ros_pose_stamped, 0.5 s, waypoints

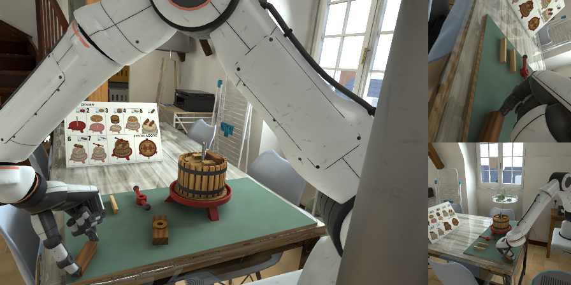R 450 354 46, -14 -40 -91, 93 -36 1, 57, tips 21 12 177, 21 120 178, 9 62 96, -14 57 85, -30 57 77. Base. Camera -160 338 463, 88 -40 -25, -39 -92 9
pose: {position: {x: 0.4502, y: 0.3539, z: 0.0460}, orientation: {x: 0.806, y: 0.552, z: -0.175, w: 0.125}}
gripper: {position: 0.0571}
thumb: {thumb_x: 0.0211, thumb_y: 0.0124, thumb_z: 0.1766}
index: {index_x: 0.0212, index_y: 0.1199, index_z: 0.1779}
middle: {middle_x: 0.0091, middle_y: 0.0619, middle_z: 0.0961}
ring: {ring_x: -0.0137, ring_y: 0.0574, ring_z: 0.0854}
little: {little_x: -0.0299, little_y: 0.0571, little_z: 0.0773}
base: {forward: 0.0000, left: 0.0000, turn_left: 0.000}

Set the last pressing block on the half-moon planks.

pose: {position: {x: 0.4573, y: 0.3422, z: 0.0889}, orientation: {x: 0.797, y: 0.564, z: -0.174, w: 0.128}}
gripper: {position: 0.0426}
thumb: {thumb_x: 0.0216, thumb_y: 0.0320, thumb_z: 0.1755}
index: {index_x: 0.0224, index_y: 0.1010, index_z: 0.1770}
middle: {middle_x: 0.0091, middle_y: 0.0630, middle_z: 0.0890}
ring: {ring_x: -0.0149, ring_y: 0.0603, ring_z: 0.0795}
little: {little_x: -0.0305, little_y: 0.0593, little_z: 0.0721}
base: {forward: 0.0000, left: -0.0001, turn_left: 0.000}
